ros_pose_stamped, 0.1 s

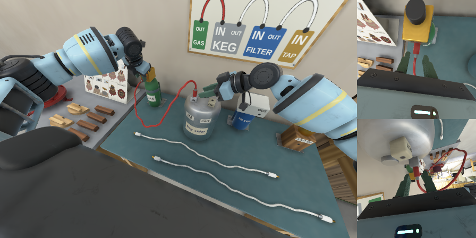R 577 75 300, 15 79 -59, -99 16 -3, 34. L 623 418 266, 36 25 -90, -8 -95 -30, 34. Base. Camera 168 28 605, 60 23 -77, 37 -93 0
right_pose: {position: {x: 0.5768, y: 0.0755, z: 0.3001}, orientation: {x: -0.583, y: 0.676, z: 0.282, w: 0.351}}
right_gripper: {position: 0.0336}
left_pose: {position: {x: 0.6227, y: 0.4175, z: 0.2661}, orientation: {x: -0.972, y: 0.067, z: -0.174, w: 0.140}}
left_gripper: {position: 0.0336}
base: {forward: 0.0000, left: 0.0000, turn_left: 0.000}

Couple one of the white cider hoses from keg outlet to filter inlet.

right_pose: {position: {x: 0.5653, y: 0.0321, z: 0.3032}, orientation: {x: -0.607, y: 0.689, z: 0.241, w: 0.314}}
left_pose: {position: {x: 0.5969, y: 0.4107, z: 0.2824}, orientation: {x: -0.971, y: 0.128, z: -0.146, w: 0.137}}
base: {forward: 0.0001, left: 0.0000, turn_left: 0.000}
